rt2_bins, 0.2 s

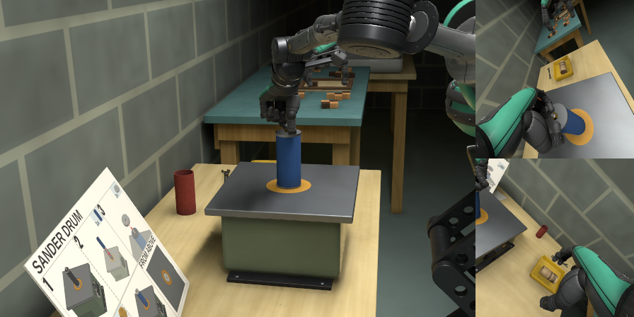R 407 -335 339, -1 -1 -100, 98 18 -1, 76, tips 15 1 125, 24 92 126, 6 92 125, -10 40 66, -22 39 59. L 456 10 286, -1 1 -100, -41 91 1, 12, tips 17 -28 107, 17 -66 108, 7 -44 74, -10 -40 66, -21 -39 59. Base. Camera 237 1272 633, 24 -92 -30, -97 -24 -4

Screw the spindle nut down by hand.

0 128 128 128 128 128 128 54 128 128 128 128 128 128 128 128 128 128 128 128 128 128 128 127 129 128 128 128 184 223 128 128 128 128 128 128 128 128 128 128 128 128 128 128 128 128 128 128
